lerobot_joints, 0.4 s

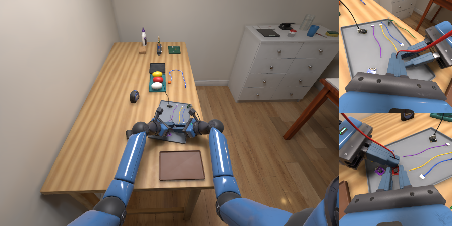R joints 11 17 85 53 -74 115, 648 -153 24, 53 67 -51, 78 -62 0, 21. L joints -21 27 72 37 -53 133, 666 -129 34, 47 -70 -53, -84 -54 -3, 1. Torso joints 580. Camera 107 -14 708, 69 -13 -71, -18 -98 0
{"right_j1.pos": 11.0, "right_j2.pos": 16.8, "right_j3.pos": 85.1, "right_j4.pos": 52.6, "right_j5.pos": -73.7, "right_j6.pos": 115.2, "right_grip.pos": 22, "left_j1.pos": -21.3, "left_j2.pos": 27.2, "left_j3.pos": 72.2, "left_j4.pos": 37.0, "left_j5.pos": -53.3, "left_j6.pos": 133.3, "left_grip.pos": 1, "t1.pos": 580.0}

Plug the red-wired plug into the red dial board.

{"right_j1.pos": 11.1, "right_j2.pos": 17.1, "right_j3.pos": 84.7, "right_j4.pos": 52.8, "right_j5.pos": -73.9, "right_j6.pos": 115.1, "right_grip.pos": 0, "left_j1.pos": -21.1, "left_j2.pos": 28.0, "left_j3.pos": 69.4, "left_j4.pos": 38.2, "left_j5.pos": -53.6, "left_j6.pos": 131.0, "left_grip.pos": 0, "t1.pos": 579.4}
